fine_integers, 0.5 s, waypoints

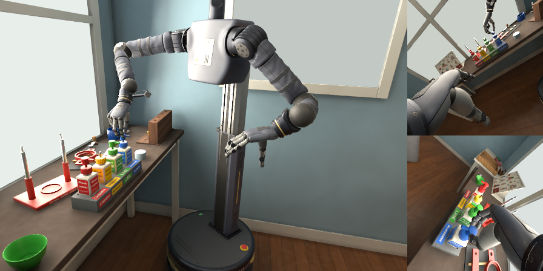R 460 -130 972, 1 1 -100, 82 58 1, 17, tips 13 30 123, 24 61 125, 6 62 124, -10 42 56, -22 42 51. L 288 431 1015, 18 -19 -96, -65 72 -26, 96, tips 15 12 123, 21 -106 124, 4 -106 125, -13 -107 122, -28 -104 102. Base. Camera 904 925 1362, -62 -71 -33, -76 65 4
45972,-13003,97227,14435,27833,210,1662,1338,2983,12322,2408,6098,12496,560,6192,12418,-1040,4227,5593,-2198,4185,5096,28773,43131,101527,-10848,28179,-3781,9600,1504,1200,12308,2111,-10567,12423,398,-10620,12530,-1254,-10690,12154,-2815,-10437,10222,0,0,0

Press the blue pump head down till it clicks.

45918,-13176,97322,14544,27870,14,284,1387,3335,12224,2363,5948,12445,560,6050,12382,-1041,4235,5592,-2139,4114,5115,29036,43087,101499,-10862,28204,-3760,9600,1502,1197,12309,2112,-10565,12424,398,-10618,12530,-1257,-10691,12154,-2816,-10435,10223,4,-1,3
